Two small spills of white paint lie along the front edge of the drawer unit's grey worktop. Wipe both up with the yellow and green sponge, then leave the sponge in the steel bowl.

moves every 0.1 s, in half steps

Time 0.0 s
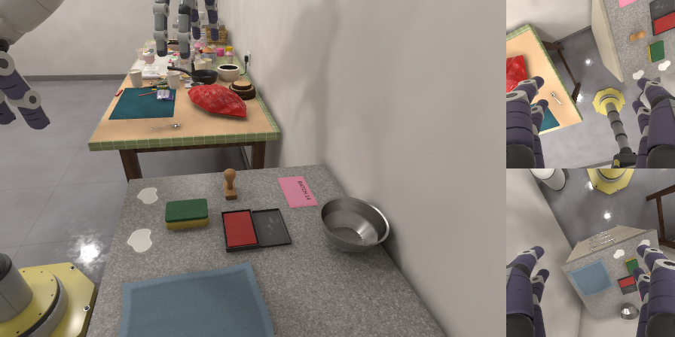C535 R410544317500600500521500598202t530383735i529616735m471616735r471384735e311480256 L460538459500600500479500402201t529617735i529383735m471383735r471617735e377476540

Lt500499500i500501500m500501500r500499500
L501504491t500488500i500512500m500512500r500488500
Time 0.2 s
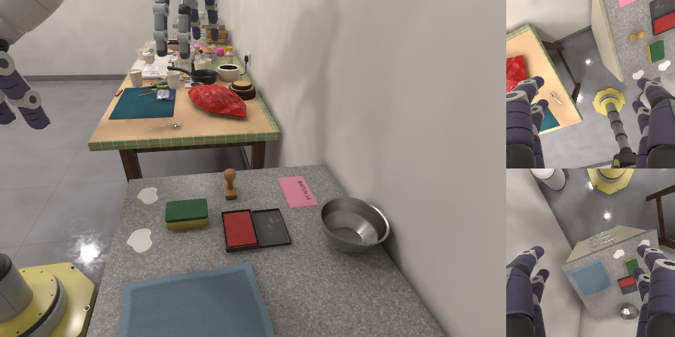C535 R410544317500600500521500598202t530383735i529616735m471616735r471384735e311480256 L460538459500600500479500402201t529616735i529384735m471384735r471616735e377476540

L501512476500498500500
L504522451500494500500t500490500i500511500m500511500r500489500
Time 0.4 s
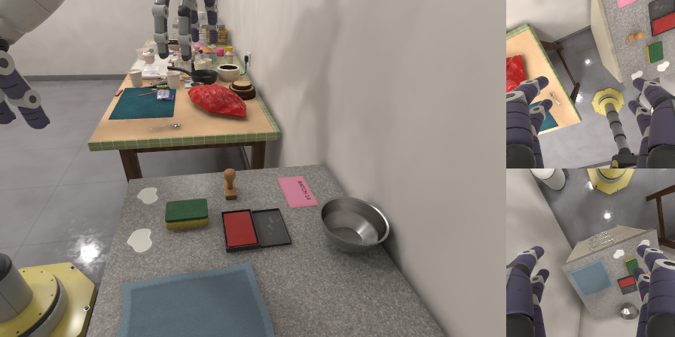C535 R409544317500600500521500598202t530383735i529616735m471616735r471384735e311480256 L460540455500600500480500402185t529605735i529395735m471395735r471605735e377476538

L506532429500492500500t500494500i500511500m500511500r500489500
L506538413500490500500t500495500i500511500m500511500r500489500e522502437
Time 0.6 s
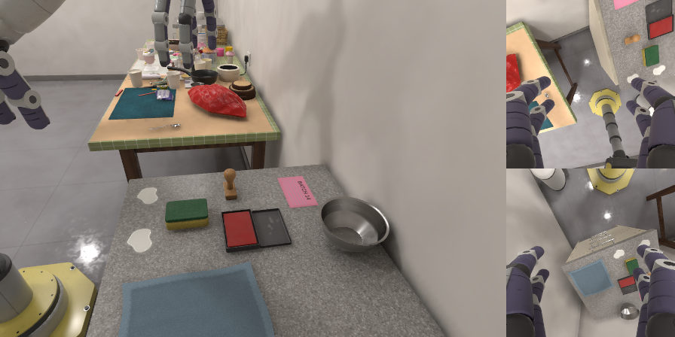C535 R409544317500600500521500598202t530383735i529616735m471616735r471384735e311480256 L461543448499600500483500401175t529602735i529401735m471401735r471599735e380477533

L505544405500490500500t500494500i500511500m500511500r500489500e521502429
L505544401499490498500t500493500i500511500m500511500r500489500
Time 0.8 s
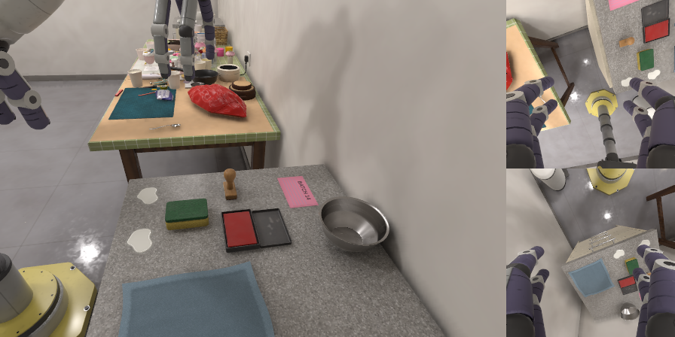C535 R409544317500600500521500598202t530383735i529616735m471616735r471384735e311480257 L461548437499600500487500401165t529598735i529407735m471407735r471593735e382477526

L506544403499490498500t500492500i500511500m500511500r500489500
L507542405499490498500t500492500i500511500m500511500r500489500
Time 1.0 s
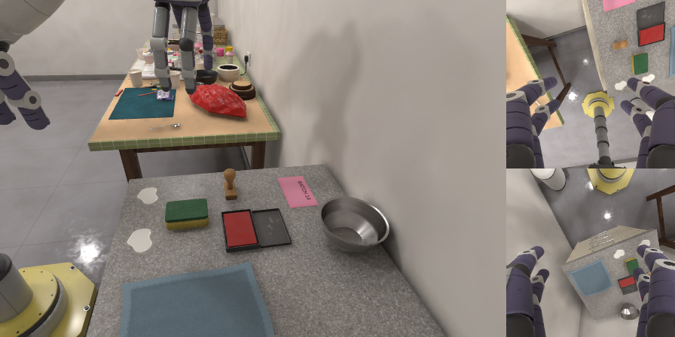C535 R410544317500600500521500598202t530383735i529616735m471616735r471384735e311480257 L462552428499600501491501400152t529593735i529414735m471414735r471586735e385478518

L508544402497488499500t500492500i500511500m500511500r500489500e519514423
L506544403497490499500t500492500i500511500m500511500r500489500e515514425
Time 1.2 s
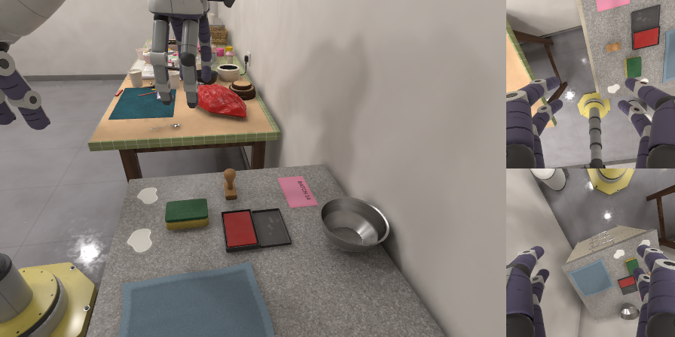C535 R410544317500600500521500598202t530383735i529616735m471616735r471384735e311480257 L463557418499600501496501400141t529588735i529421735m471421735r471579735e387480509

L506546403498490496500t500491500i500511500m500511500r500489500
L507548406498490496500t500491500i500511500m500512500r500488500
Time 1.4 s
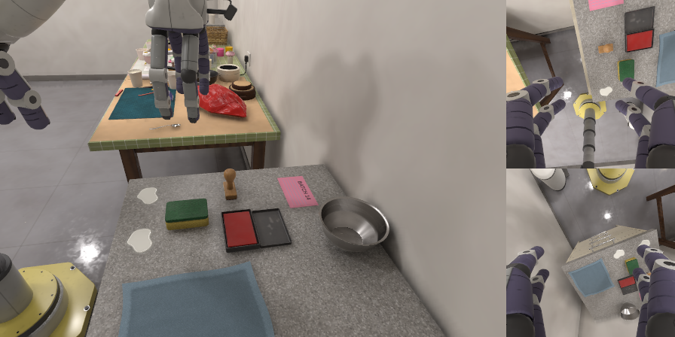C535 R410544317500600500521500598202t530383735i529616735m471616735r471384735e311480257 L463562407499600501499501400129t529582735i529428735m471428735r471572735e389482500

L507552406497490497500t500490500i500512500m500512500r500488500
L507556411497490499500t500490500i500512500m500512500r500488500
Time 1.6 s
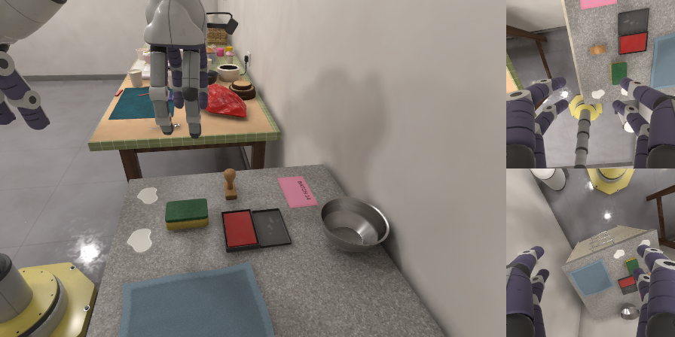C535 R410544317500600500521500598202t530383735i529616735m471616735r471384735e311480257 L464567398499600501503501400115t529576735i529435735m471435735r471565735e390485491

L505560412499488498500t500490500i500512500m500512500r500488500e506530424
L505564412498488496500t500491500i500512500m500511500r500489500
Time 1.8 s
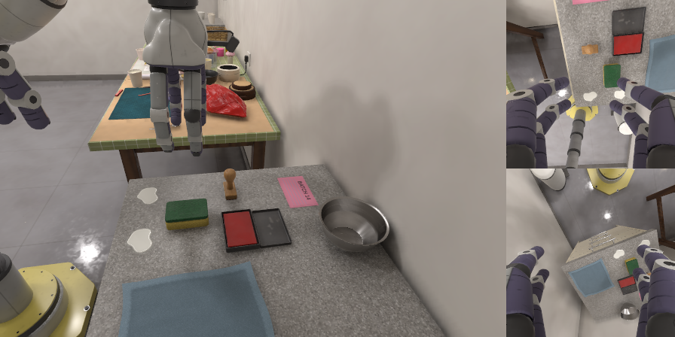C535 R410544317500600500521500598202t530383735i529616735m471616735r471384735e311480257 L465573389498600501508501400102t529569735i529442735m471442735r471558735e392490482

L507564415498490496500t500489500i500505500m500505500r500495500
L506564424497490497500t500488500i500505500m500504500r500496500
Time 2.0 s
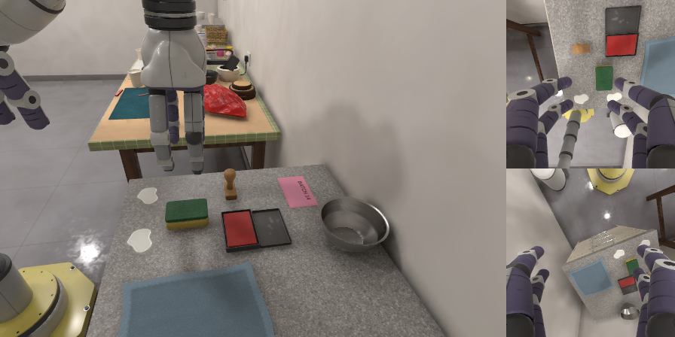C535 R409544317500600500521500598202t530383735i529616735m471616735r471384735e311480257 L465580380498600501512501401091t529563735i529446735m471446735r471554735e392494473

L506562435497490497500t500488500
L503550449498492496500t500498499i500507499m500507499r500493499
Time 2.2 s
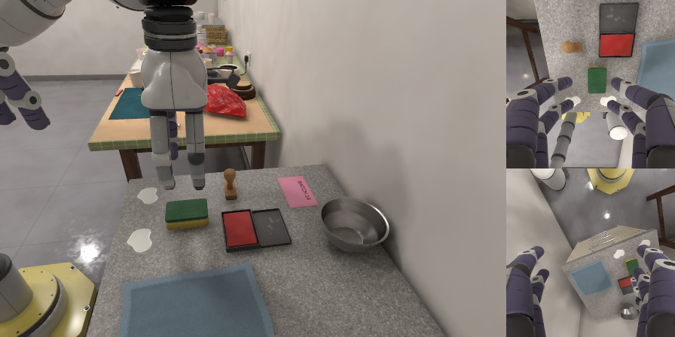C535 R410544317500600500521500598202t530383735i529616735m471616735r471384735e311480256 L466586374499600501515501401082t529555735i529448735m471447735r471553735e393499467

L503536464t500490498i500519496m500519496r500481496
L504520479498498496500t500495499i500506499m500506499r500494499
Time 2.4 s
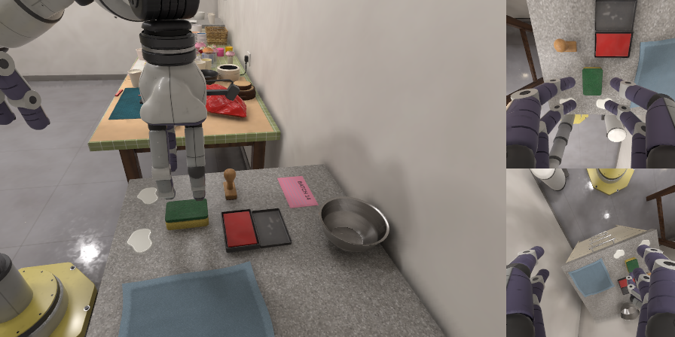C535 R410544317500600500521500598202t530383735i529616735m471616735r471384735e311480257 L466590371499600501516501401068t529552734i529458733m471458733r471542733e393502462

L503512490t500486498i500511498m500512498r500488498
L500504496497498499500t500502501i500488502m500489502r500511502
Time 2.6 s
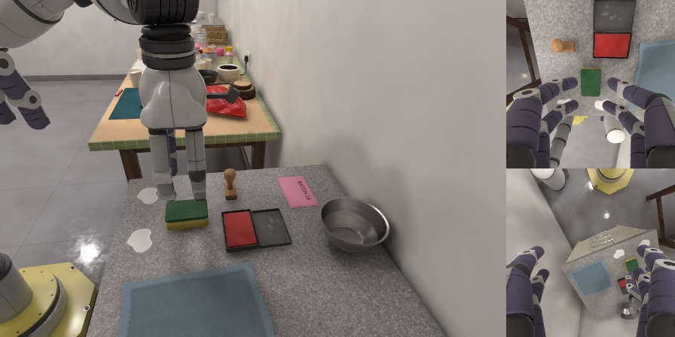C535 R410544317500600500521500598202t530383735i529616735m471616735r471384735e311480256 L466591370500600501517501401060t529546733i529460733m471460733r471540733e393503461

L499502498
hold
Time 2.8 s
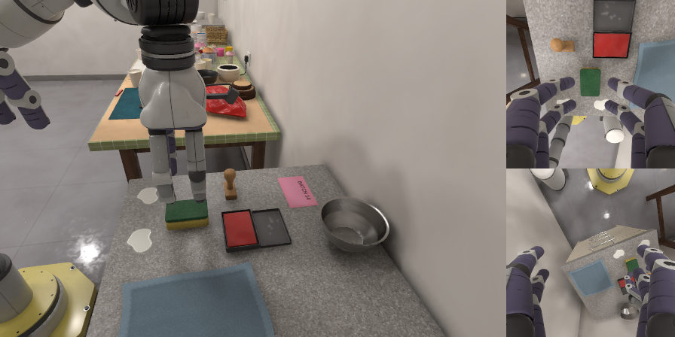C535 R410544317500600500521500598202t530383735i529616735m471616735r471384735e311480256 L466591370500600500518500402075t529551734i529450734m471451734r471549734e393503462

hold
L500502500
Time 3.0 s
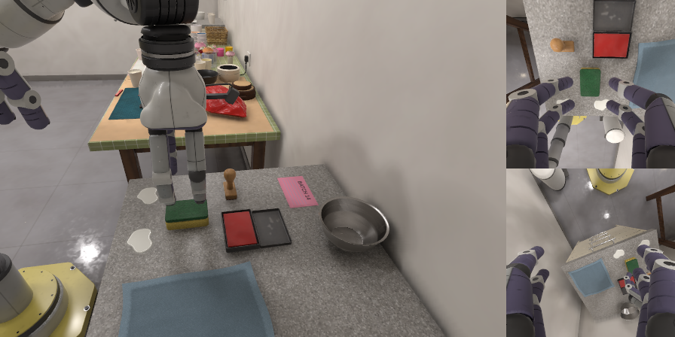C535 R410544317500600500521500598202t530383735i529616735m471616735r471384735e311480256 L466591370500600500517500402078t529552735i529448734m471449734r471551734e393503462

L500516500
L502534499
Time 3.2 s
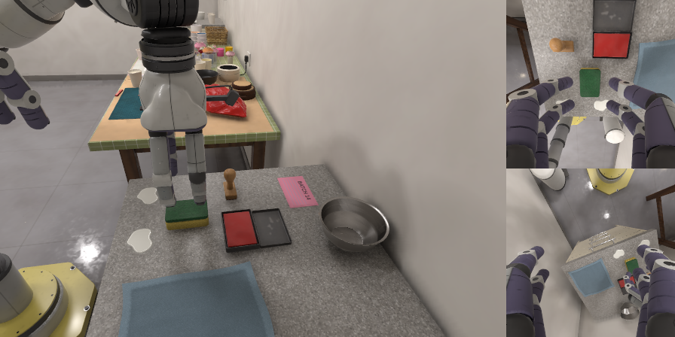C535 R409544317500600500521500598202t530383735i529616735m471616735r471384735e311480256 L466593369500600500517500402078t529552735i529448734m471449734r471551734e393503462

L500552500e507514501
L501564502e508518503
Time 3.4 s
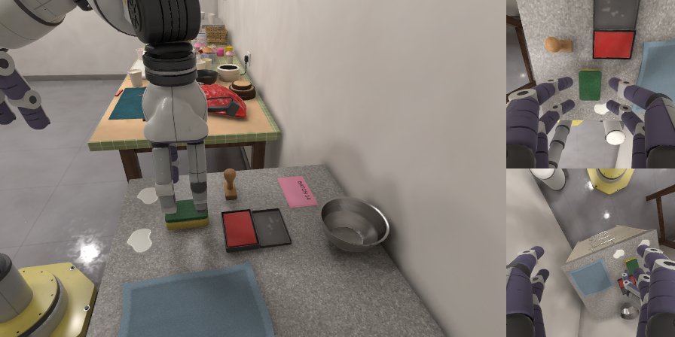C535 R410544317500600500521500598202t530383735i529616735m471616735r471384735e311480256 L466599369500600500517500402078t529552735i529448734m471449734r471551734e394505462

L500566500
L503560501
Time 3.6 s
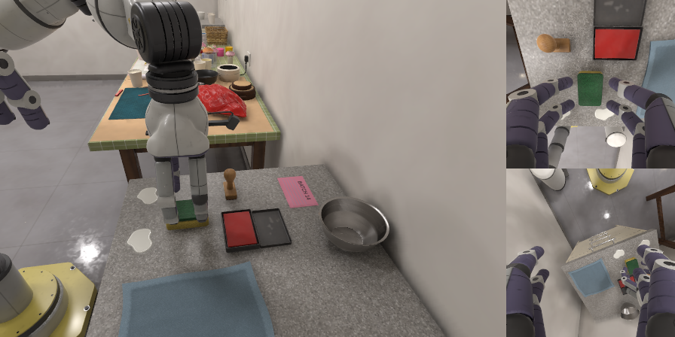C535 R410544317500600500521500598202t530383735i529616735m471616735r471384735e311480256 L467605370500600500517500402078t529552735i529448734m471449734r471551734e395507462

L500546500
L498534501t500494500i500506500m500506500r500494500
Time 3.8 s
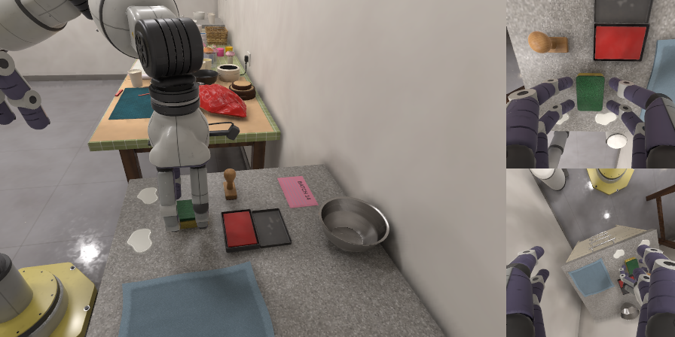C535 R410544317500600500521500598202t530383735i529616735m471616735r471384735e311480256 L466610370499600500517500402078t529552735i529448734m471449734r471551734e396510462

L500520500t500488500i500512500m500512500r500488500
L502512499t500488500i500512500
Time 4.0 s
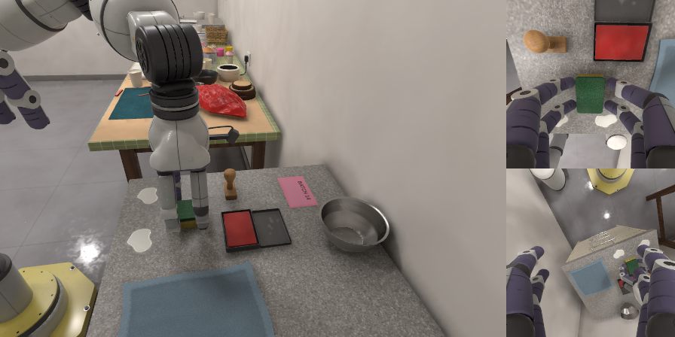C535 R409544317500600500521500598202t530383735i529616735m471616735r471384735e311480256 L467612370500600500517500402062t529544735i529456734m471456734r471544734e396510463

L500506500t500499500i500501500m500501500r500499500
L500502500t500497499i500505499m500505499r500495499
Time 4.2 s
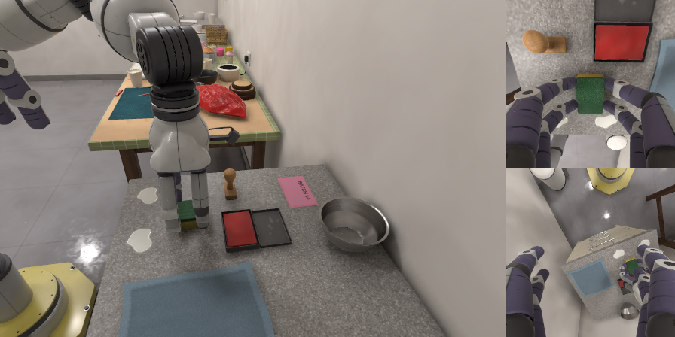C535 R410544317500600500521500598202t530383735i529616735m471616735r471384735e311480256 L467612370500600500517500402061t529543735i529457735m471457734r471543734e396511463

Lt500496499i500506499m500507499r500494499
Lt500494499
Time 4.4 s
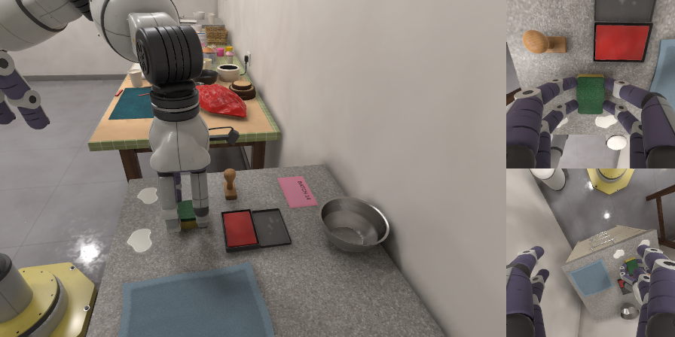C535 R410544317500600500521500598202t530383735i529616735m471616735r471384735e311480256 L467612370500600500517500402055t529540734i529459734m471460734r471540734e396511463

hold
Li500504499r500495499
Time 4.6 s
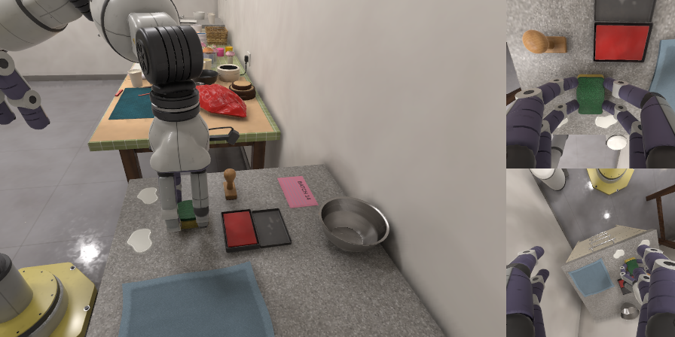C535 R409544317500600500521500598202t530383735i529616735m471616735r471384735e311480256 L467612370500600500517500402053t529539734i529461734m471461734r471540734e396511463

L500498500t500497499i500504499m500504499
L498484501
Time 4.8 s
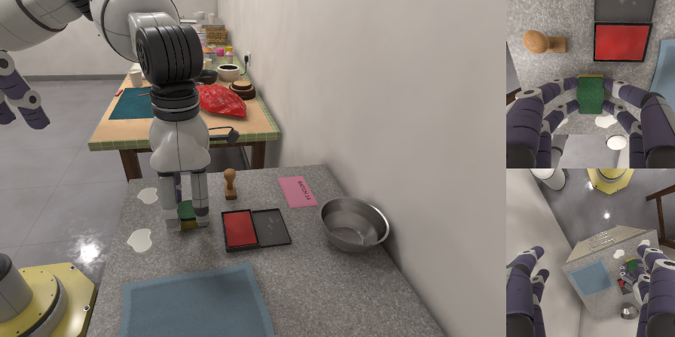C535 R410544317500600500521500598202t530383735i529616735m471616735r471384735e311480256 L467612370500600500517500402052t529539734i529461734m471461734r471539734e396511463

L493468505
L480462515
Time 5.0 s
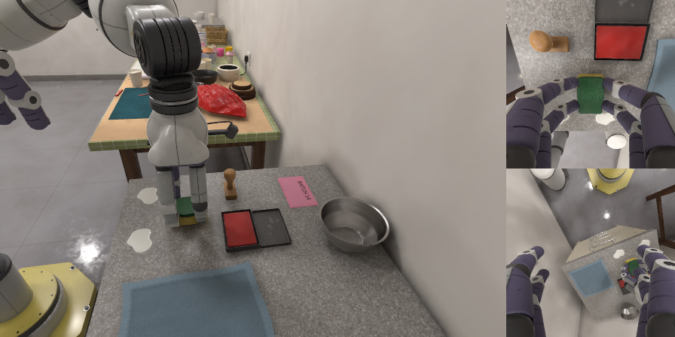C535 R410544317500600500521500598202t530383735i529616735m471616735r471384735e311480256 L466608370500600500517500402051t529538734i529461734m471462734r471539734e396509464

L461466527500502500500t500498500
L440482544e494440571
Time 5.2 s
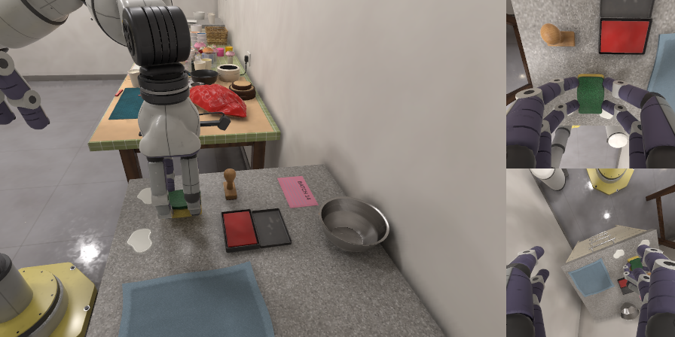C535 R410544317500600500521500598202t530383735i529616735m471616735r471384735e310480256 L461605373501600500517500401051t529538734i529461734m471462734r471539734e396504468

L425492554
L417500562i500504499m500504499r500496499
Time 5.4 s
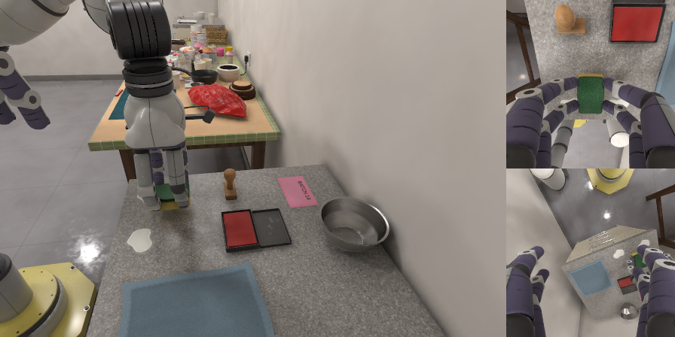C535 R410544317500600500521500598202t530383735i529616735m471616735r471384735e311480256 L453605379502600500517500401051t529538734i529461734m471462734r471539734e395497477

L419500561
L426504556502502504500
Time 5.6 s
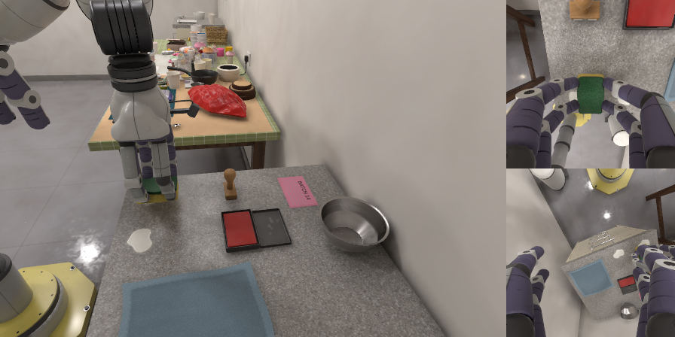C535 R410544317500600500521500598202t530383735i529616735m471616735r471384735e310480256 L445605385502600499516499401050t529538734i529462734m471462734r471539734e393492486

L436506545t500497500e491474551
L458522530e496490528
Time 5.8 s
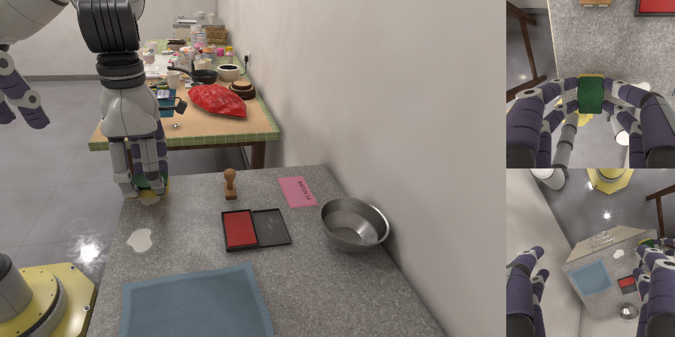C535 R409544317500600500521500598202t530383735i529616735m471616735r471384735e310480256 L438606389503600499516499401050t529538734i529462734m471462734r471538734e392488493

L479536517e506508509
L493540505m500505499r500495499e512522497
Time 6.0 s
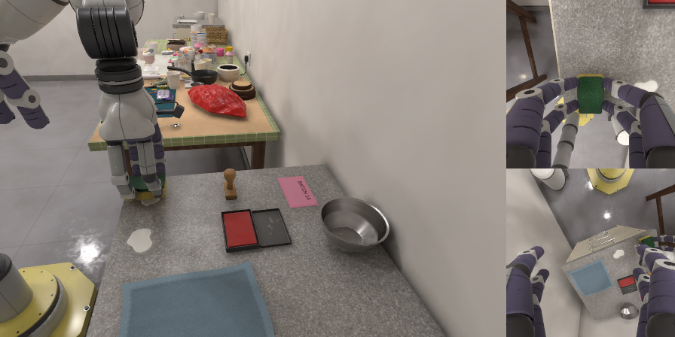C535 R409544317500600500521500598202t530383735i529616735m471616735r471384735e310480256 L437610391502600500516500401049t529537734i529462734m471462734r471538734e392488494

L498534501t500497499i500504499e510520494
L500520500e507514495
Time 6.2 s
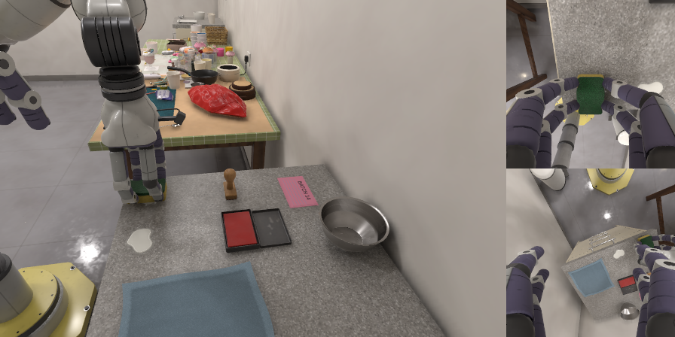C535 R410544317500600500521500598202t530383735i529616735m471616735r471384735e311480256 L437613391501600500516500401049t529537734i529462733m471462734r471538734e393490494

L500514500i500504500e503506497
Le502504499
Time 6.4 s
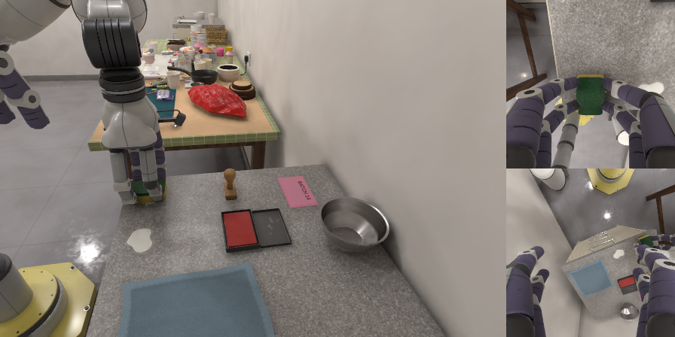C535 R409544317500600500521500598202t530383735i529616735m471616735r471384735e311480256 L437613390501600500516500401048t529536734i529463734m471463733r471537733e393491493

hold
hold
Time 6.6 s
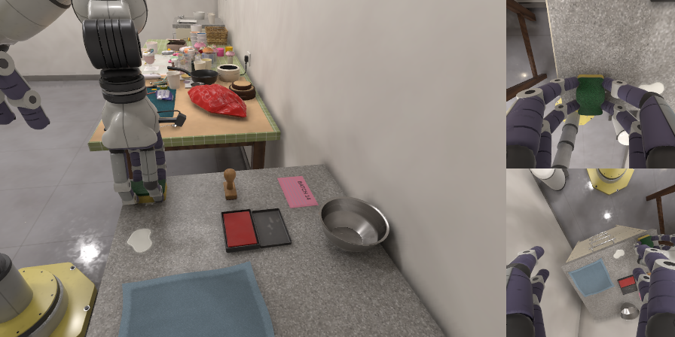C535 R409544317500600500521500598202t530383735i529616735m471616735r471384735e311480256 L437613390500600500516500401048t529536734i529463734m471463733r471537733e394491493

hold
L498510516
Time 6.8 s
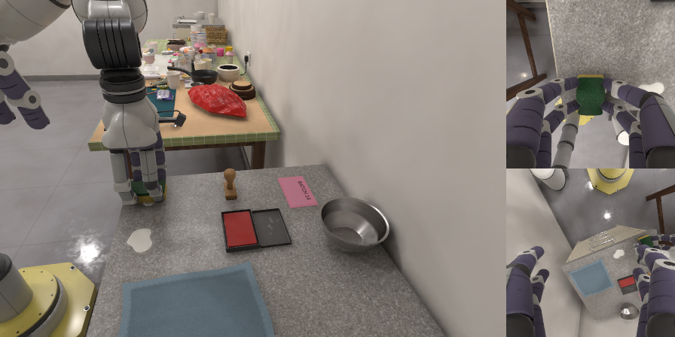C535 R409544317500600500521500598202t530383735i529616735m471616735r471384735e311480256 L437613391501600500516500401048t529536734i529463734m471463733r471537733e394491493

L495510530501502502500
L497510529m500504500
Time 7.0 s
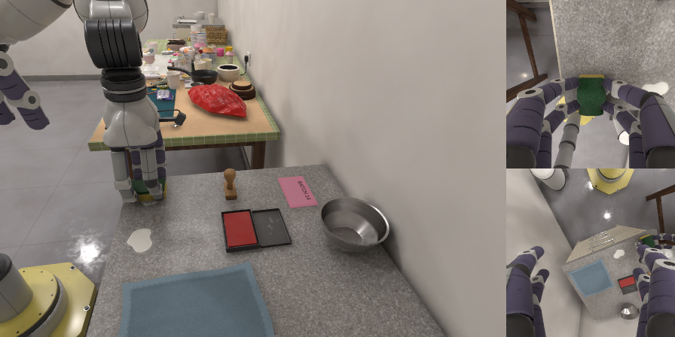C535 R409544317500600500521500598202t530383735i529616735m471616735r471384735e310480256 L436614393500600500515500401048t529537734i529463734m471464733r471538733e394491496

L500510515
L503510490
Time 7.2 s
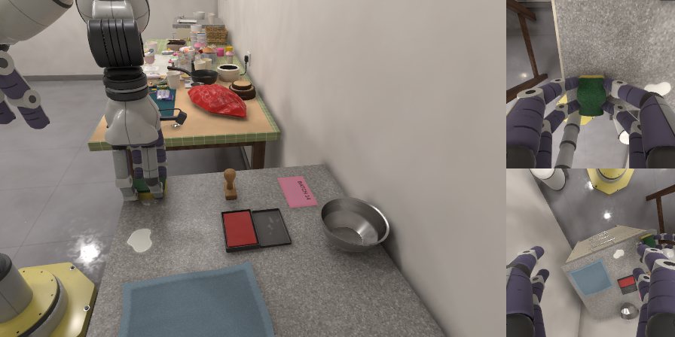C535 R409544317500600500521500598202t530383735i529616735m471616735r471384735e310480256 L436614394500600500515500401047t529537734i529464734m471464734r471538733e394491498

L505508470r500495500
L506508457500500500500
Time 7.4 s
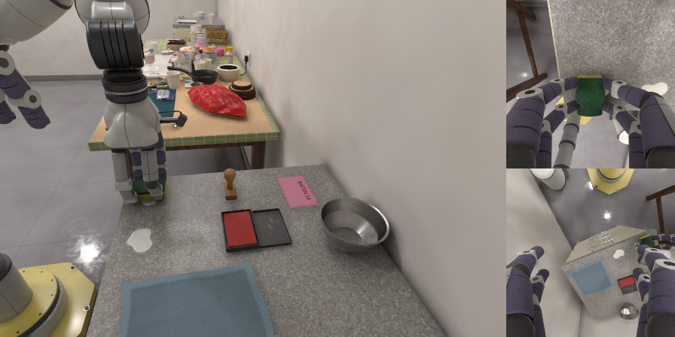C535 R409544318500600500521500598202t530383735i529616735m471616735r471384735e311480256 L437614391499600500515500401048t529536734i529462734m471463734r471536734e394492495

L505508455i500504499e501508454
L503506471t500498500i500505499m500505499
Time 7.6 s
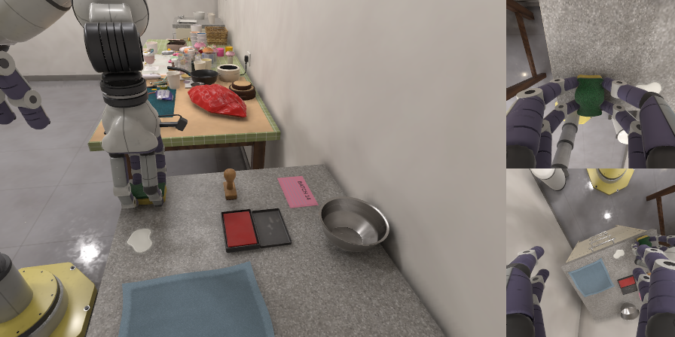C535 R409544318500600500521500598202t530383735i529616735m471616735r471384735e311480256 L437614387499600500515500401048t529536734i529462734m471462734r471535734e394493491

L500506489
L498506516
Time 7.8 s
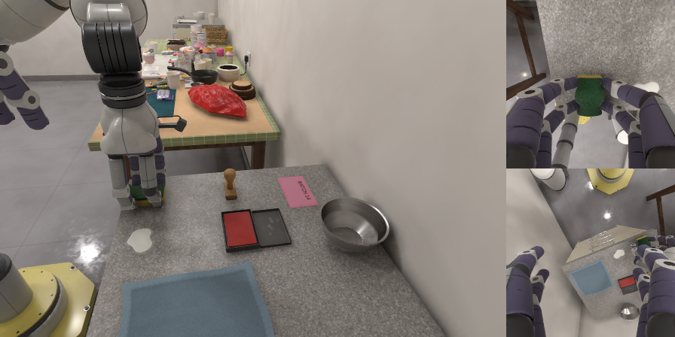C535 R409544317500600500521500598202t530383735i529616735m471616735r471384735e311480256 L437614387499600500515501401047t529536734i529462734m471463734r471536734e394492489

L495506536r500497499
L495506547m500505499r500496499
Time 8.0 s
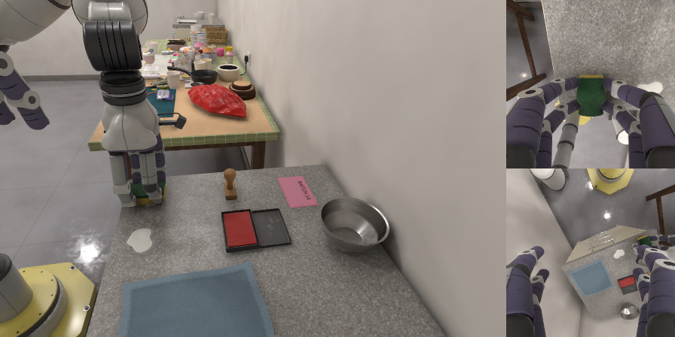C535 R409544317500600500521500598202t530383735i529616735m471616735r471384735e310480256 L437614390500600500515500401047t529537734i529464734m471464734r471537734e394491492

L493508552t500497499
L494508550
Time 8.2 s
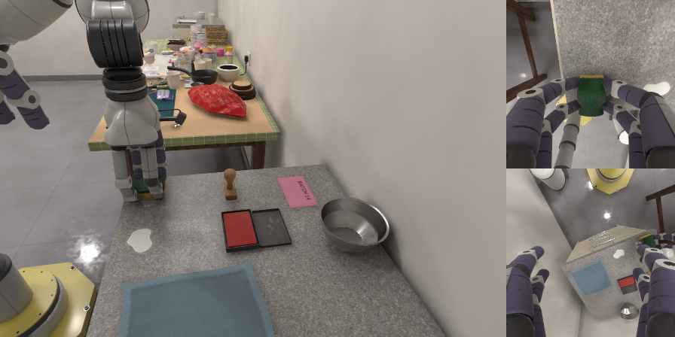C535 R409544317500600500521500598202t530383735i529616735m471616735r471384735e310480256 L436614395500600499515499401047t529537734i529464734m471465733r471537734e394491497

L496508543
L499506518
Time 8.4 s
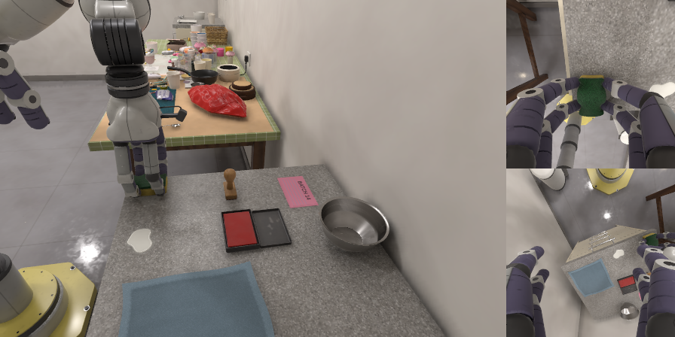C535 R409544317500600500521500598202t530383735i529616735m471616735r471384735e311480256 L436614399500600499515499401047t529537734i529464734m471465733r471537734e393490502

L501506491
L504506468
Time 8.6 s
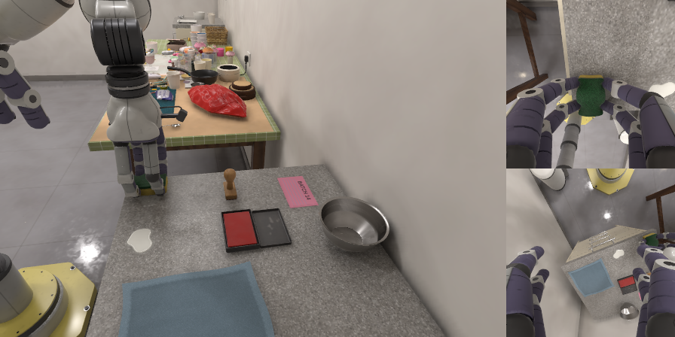C535 R410544318500600500521500598202t530383735i529616735m471616735r471384735e311480256 L436614397500600499515499401047t529536734i529464734m471464734r471536734e393490502

L506508457e503506449
L508506449
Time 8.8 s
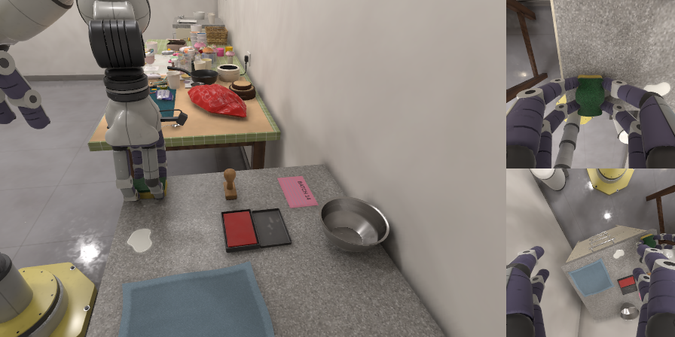C535 R410544318500600500521500598202t530383735i529616735m471616735r471384735e311480256 L436614393499600500515500401047t529536734i529463734m471463734r471535734e394491497

L508506451
L508508449
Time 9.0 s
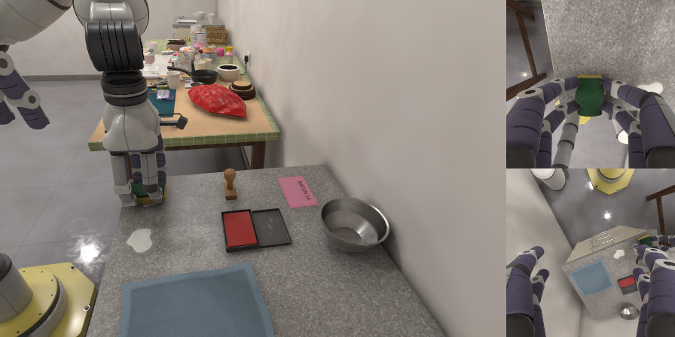C535 R409544317500600500521500598202t530383735i529616735m471616735r471384735e311480256 L437614388499600500515501401047t529536734i529463734m471463734r471535734e394492492

L508508449
L508506449
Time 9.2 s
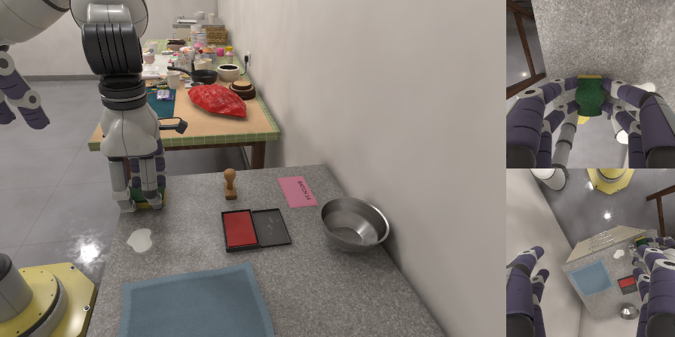C535 R409544317500600500521500598202t530383735i529616735m471616735r471384735e311480256 L438614383499600500515500401047t529536734i529463734m471463734r471535733e395494487

L508506449
L508506449
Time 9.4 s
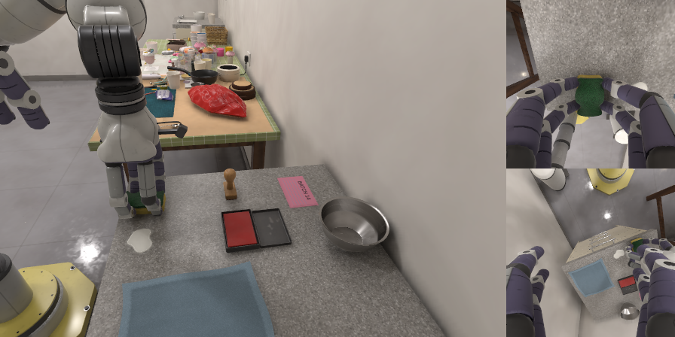C535 R409544317500600500521500598202t530383735i529616735m471616735r471384735e311480256 L439614378499600500515501401047t529536734i529463734m471463734r471535733e395495482

L508506451
L506506457
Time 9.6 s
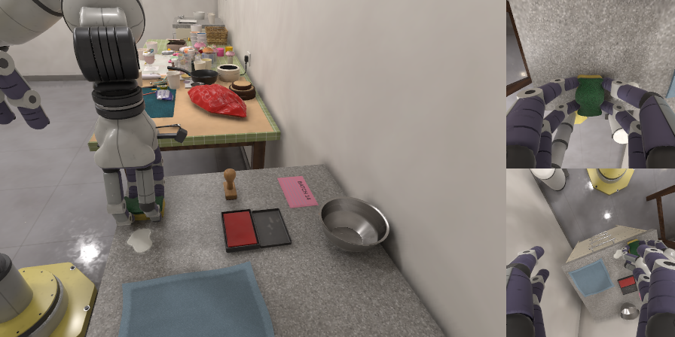C535 R409544317500600500521500598202t530383735i529616735m471616735r471384735e311480256 L440614373499600500515501401047t529536734i529463734m471463734r471535733e395497478

L504502468e494502470
L503484475
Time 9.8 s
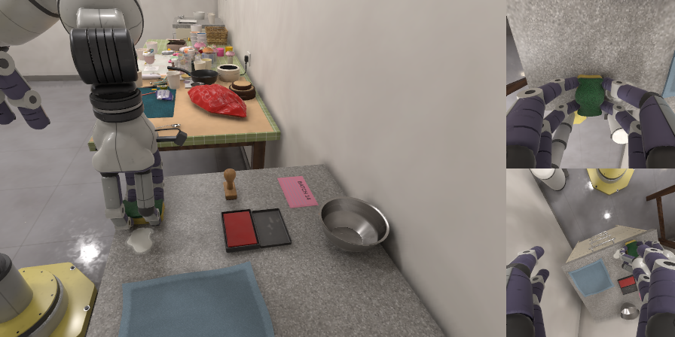C535 R410544317500600500521500598202t530383735i529616735m471616735r471384735e311480256 L440614371499600500515501401047t529536734i529463734m471463734r471535734e394498474

L504466477
L507462465
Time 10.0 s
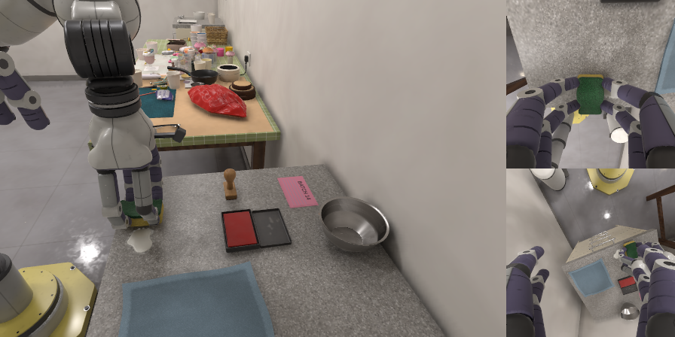C535 R410544317500600500521500598202t530383735i529616735m471616735r471384735e311480256 L440610368499600500515500401047t529536734i529463734m471463734r471536734e393497473

L509470449
L511484431
